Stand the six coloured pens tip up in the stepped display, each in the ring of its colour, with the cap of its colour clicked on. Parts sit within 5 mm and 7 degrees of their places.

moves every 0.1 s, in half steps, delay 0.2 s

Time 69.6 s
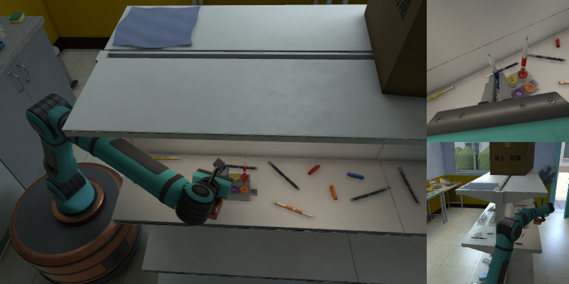C547 R501704408533548581593500463008

hold
hold
hold
hold
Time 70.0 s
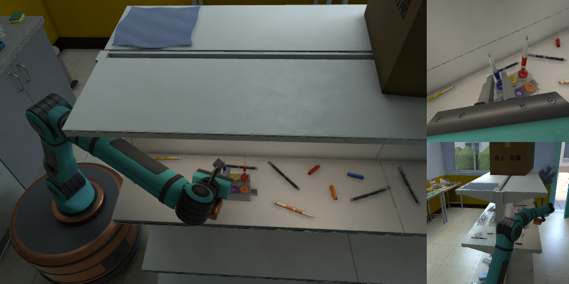C547 R501704408533548581593500463017

R494494490
R486492480499500498500
R466490475496496495500
R443492482491490488495
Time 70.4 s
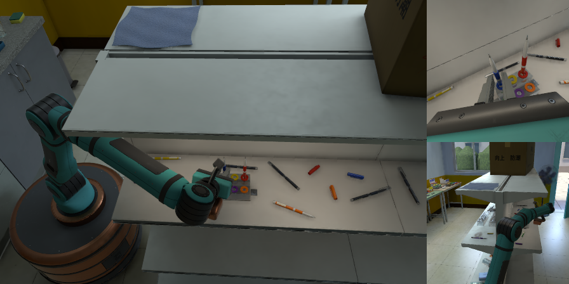C547 R501704407533548581593500463017

R412498505485480478500
R385504530480470469497
R364510558474462461500
R352512576468456457497
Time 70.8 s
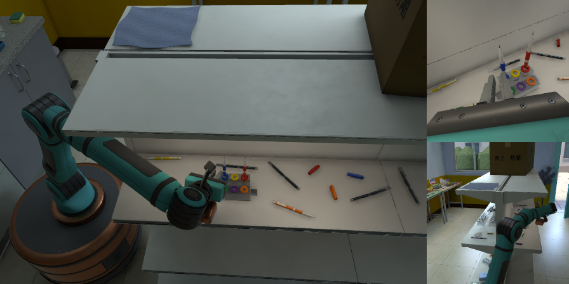C547 R492704405531550581595492469008

R346516587466454453500
R345518590463450454500
R347520594465448451500
R350520593463446453500
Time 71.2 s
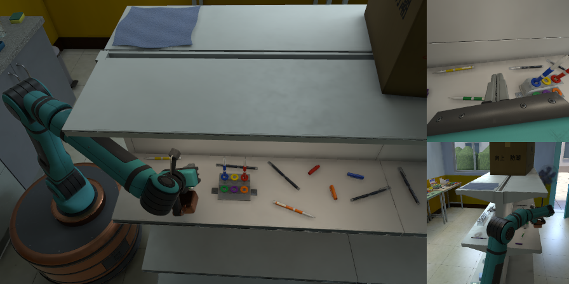C547 R469706416526556579594466494000

R355520589465448453500
R365520584467450456500
R383522572472456461500
R400522563477460467500
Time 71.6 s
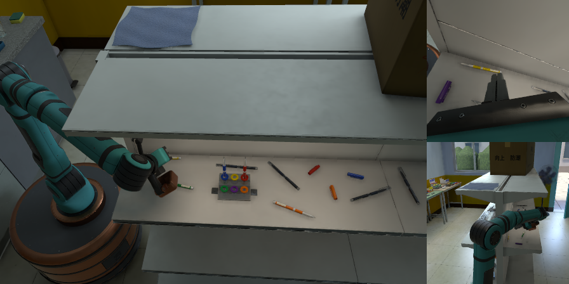C547 R446709431520565573579445527000

R415526552480466473500
R426528547482470476500
R440530537486476482500
R455530529491482486500
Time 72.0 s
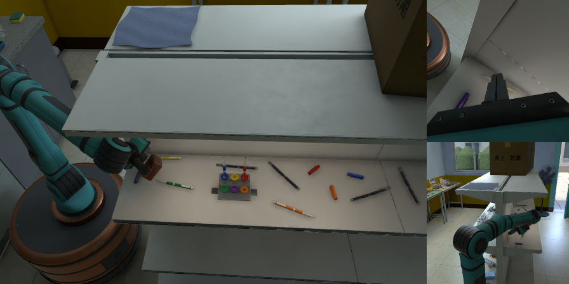C547 R430714440517571569559437550000

R474522517
hold
R494502502499498498500
hold
